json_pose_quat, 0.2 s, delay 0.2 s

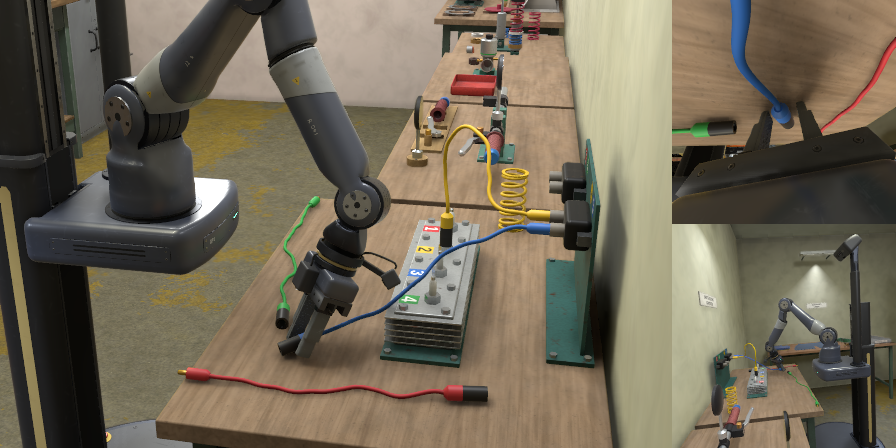R 379 -240 19, -36 -22 -90, 52 -86 0, 37. Base. Camera 673 -1360 659, -20 91 -37, 98 21 0
{"arm": {"position": [0.379, -0.240, 0.019], "rotation": [0.060, 0.940, 0.262, -0.211], "gripper": 0.037}, "base": [0.000, 0.000, 0.000]}

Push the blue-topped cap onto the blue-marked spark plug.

{"arm": {"position": [0.378, -0.240, 0.018], "rotation": [0.060, 0.940, 0.262, -0.210], "gripper": 0.002}}
